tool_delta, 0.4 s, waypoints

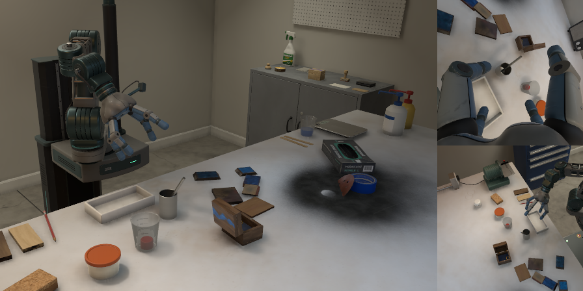R -208 473 1214, 58 78 -24, -38 -1 -93, 105, tips 0 -62 158, 102 0 154, 0 62 158, -86 0 155. Camera 1592, 1 36 93, 100 -4 0

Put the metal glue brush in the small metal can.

R499500496500499500500t500500500i500500500m500500500r500500500
